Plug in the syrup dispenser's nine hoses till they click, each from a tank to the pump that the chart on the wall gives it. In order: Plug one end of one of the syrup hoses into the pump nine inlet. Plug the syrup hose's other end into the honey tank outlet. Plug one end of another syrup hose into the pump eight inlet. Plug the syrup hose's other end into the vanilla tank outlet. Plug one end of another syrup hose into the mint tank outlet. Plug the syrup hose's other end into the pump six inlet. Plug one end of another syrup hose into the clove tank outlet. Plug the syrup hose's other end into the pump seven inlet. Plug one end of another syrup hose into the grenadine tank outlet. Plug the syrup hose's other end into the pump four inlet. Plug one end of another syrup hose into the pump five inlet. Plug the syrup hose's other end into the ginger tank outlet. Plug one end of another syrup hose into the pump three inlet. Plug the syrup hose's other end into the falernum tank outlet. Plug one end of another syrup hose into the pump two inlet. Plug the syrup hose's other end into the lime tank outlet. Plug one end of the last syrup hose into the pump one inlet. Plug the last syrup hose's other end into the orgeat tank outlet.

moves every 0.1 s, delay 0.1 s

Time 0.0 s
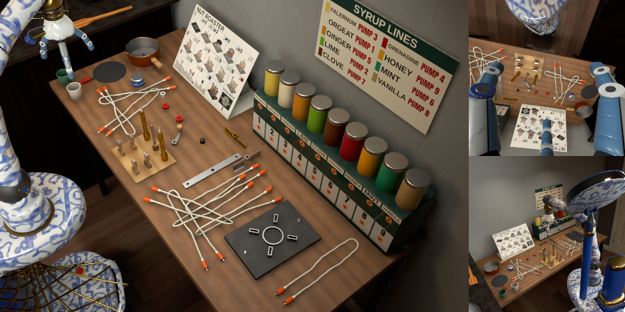C549 R375718540500600500469500595142t500418647i571541647m429541647e341690475

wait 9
R500499500
R500495500t500506500i495497500m505497500
R500492500t500512500i490494500m510494500
R500494500t500511500i490494500m510494500
Rt500509499i491495499m509495499
Rt500506500i491495500m509495500
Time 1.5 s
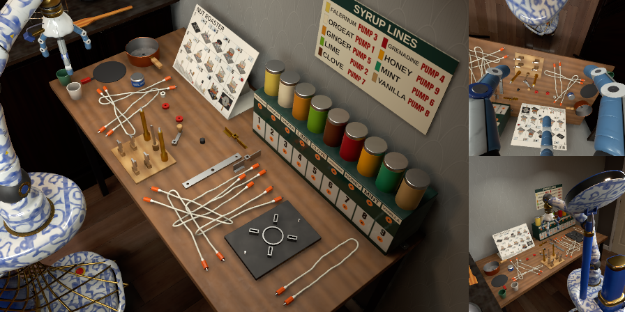C549 R375715540500600500469500595126t500429647i561535647m439535647e342690476

Rt500505500i490495500m510495500
Rt500506500i490494500m510494500
Rt500507500i490494500m510494500 B501497501
Rt500508500i490494500m510494500 B504490503
Rt500508500i490494498m510494498 B507483505
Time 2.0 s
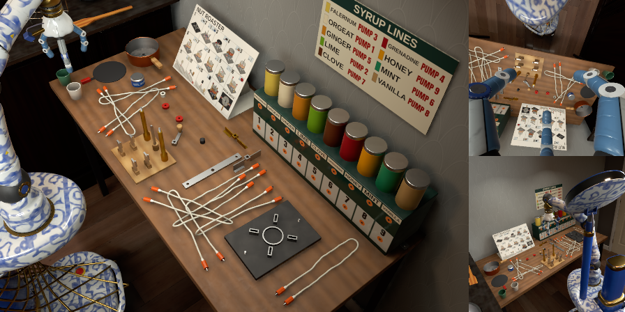C549 R375715540500600500469500595097t500439647i547527647m453527647e342690475

Rt500508500i490494494m510494494 B509478508
Rt500508500i490494490m510494490 B511471510
Rt500508500i489494488m511494488 B514465512
Rt500511495i490494492m510494492 B517459514
Rt500512491i490494496m510494496 B518455515
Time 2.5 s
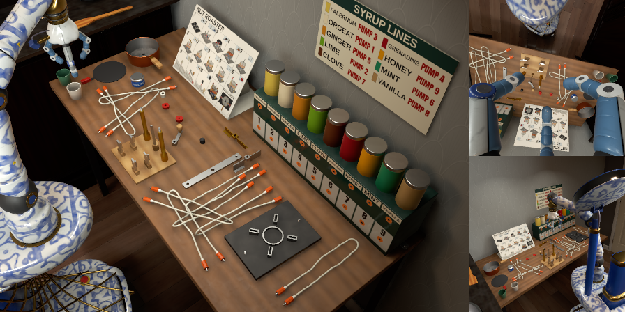C549 R382715530500600500466500594062t500452647i530517637m470517637e351690465

Rt500512488i492495498m508495498 B520450517
Rt500512490i495497499m505497499 B522445518
Rt500509495i495497500m505497500 B523442519
Rt500507498i496498500m504498500 B525439520
Rt500505500i496498500 B526438521
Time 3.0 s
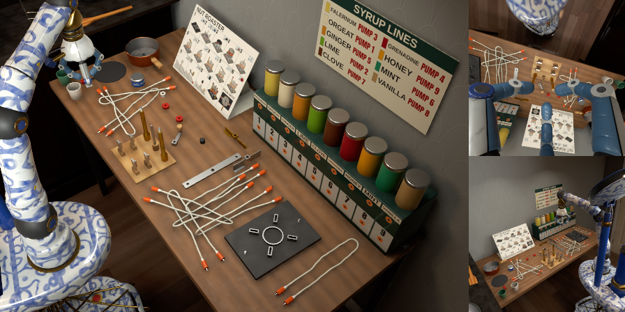C549 R397715510500600500460500592033t500471633i519511633m481511633e370690443

Rt500505500i498499500m502499500 B527435522
Rt500506500 B526435521
Rt500506500 B526435522
Rt500502498i497498498m503498498 B527435522
Rt500505496i491495494m509495494 B526436521
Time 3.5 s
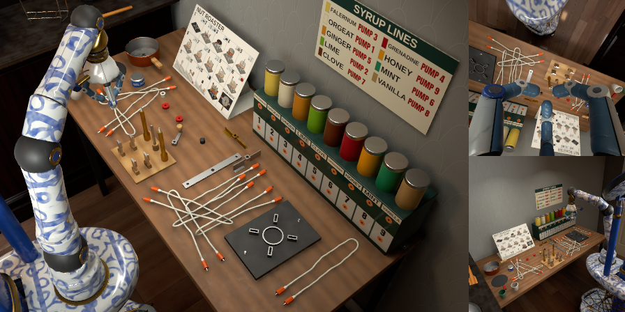C549 R417715487500600500452500588022t500480633i516509633m484509633e397690418

Rt500501500i501500500m499500500 B525438520
Ri503502502m497502502 B524441519
B523445519
B521449517
B519452516
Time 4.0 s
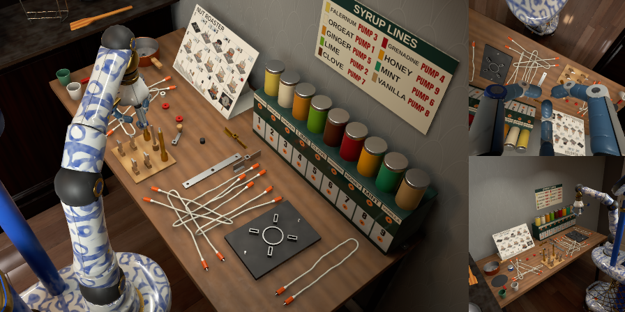C549 R439715467500600500446500584019t500482632i515509632m485509632e423690397

B517458514
B515464512
B512469510
B510475508
R500499499 B507482506
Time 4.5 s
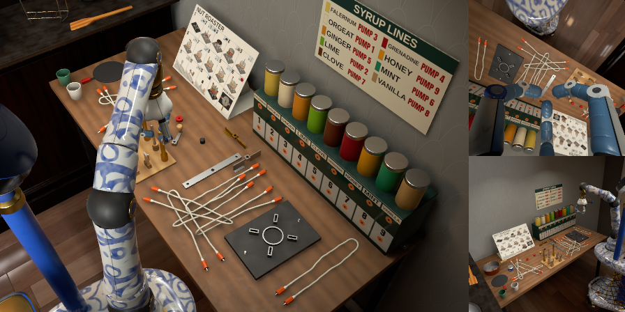C549 R454715455500600500442500581020t500482632i515509632m484509632e442690384

B504488504
hold
hold
hold
hold
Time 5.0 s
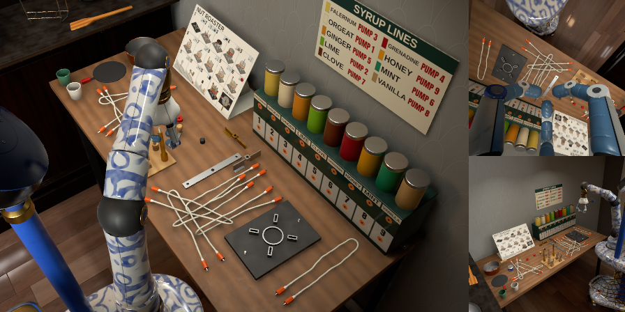C549 R457715452500600500441500580020t500482632i515509632m484509632e446690381

hold
hold
hold
R499501502501500501500
R494503510503501502500
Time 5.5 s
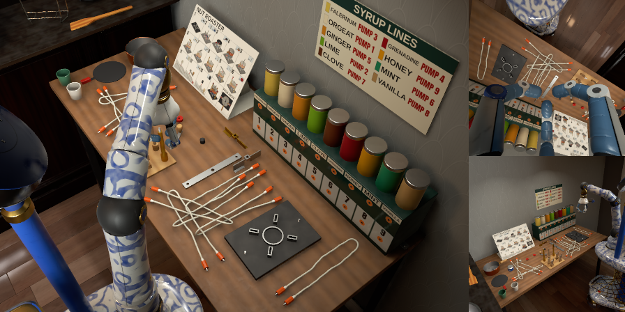C549 R457715452500600500441500580020t500482632i515509632m484509632e446690381

R488505521507502504500
R480507532510503507500
R472508541513505511500
R463507551516508516500
R455504557518511521500
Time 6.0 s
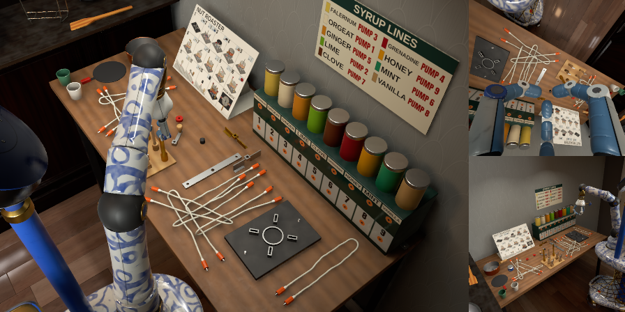C549 R448718466490598514446483582020t500482632i515509632m484509632e446691384

R450498561519514526500e504502507
R447491563518518532500e506502508
R447482564516522538500e505503509
R452474562514525543500e505503509
R464469558510528548500e506503507
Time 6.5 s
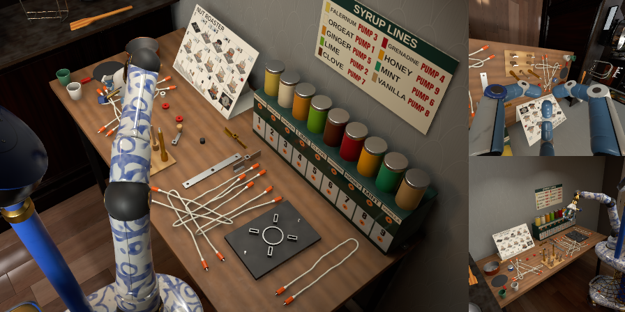C549 R419715500454574550493441581020t500482632i516509632m484509632e448693392

R478466555506530552500e507504508
R494468550502531553500e508504508
R510474546498532554500e509504508
R524484540495532554500e510504508
R534497533493532552500e511505508
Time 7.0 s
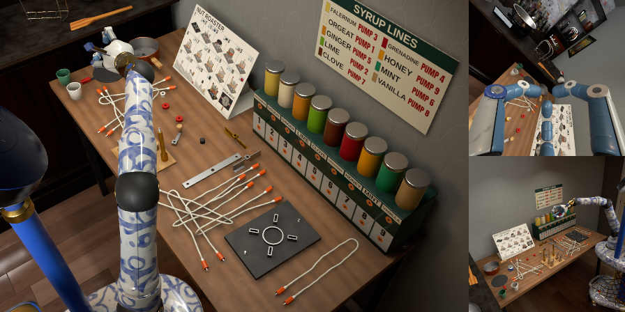C549 R410697531449520583580477555020t500482632i516509632m484509632e451696398

R540509525491531549500e511505508
R541518517489529544500e511505508
R538525510489527539500e510505508
R534529504489525534500e508504507
R527529499490521527500e506504505
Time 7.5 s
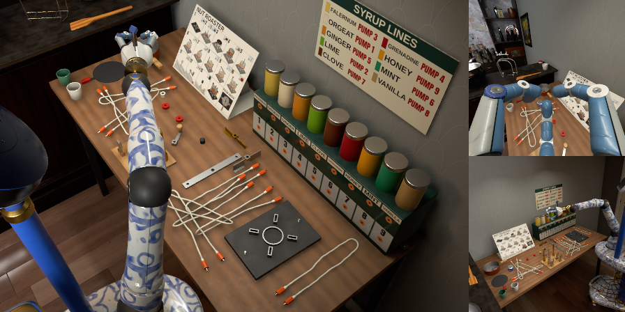C549 R431704543490511599580560502020t500482632i516509632m484509632e457698402

R521527496491517522500e505503504
R515522495493513516500e504502503
R509514496496508509500e503501502
R504506498498504504500
hold
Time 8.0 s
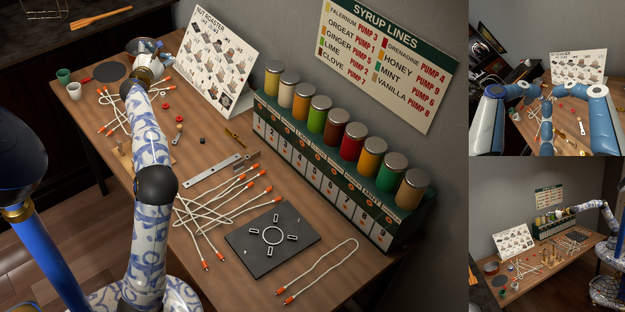C549 R442716542511525596550582473020t500482632i516509632m484509632e459700404

hold
hold
hold
R507504494
R514509489500500501500
R520511485499501504500
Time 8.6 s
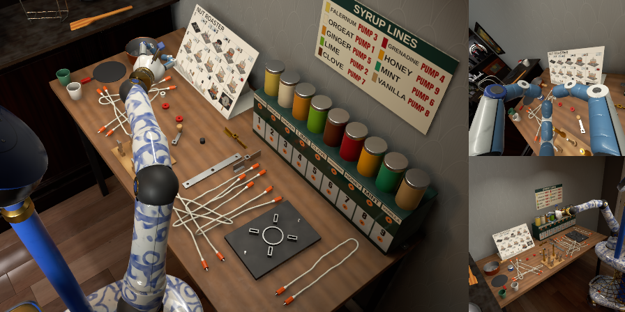C549 R443718541512526596549583472020t500482632i516509632m484509632e460699403

R524513483497503509500
R530517478494506516500
R536521473492508523500
R539523470492510526500
R538523470491511525500
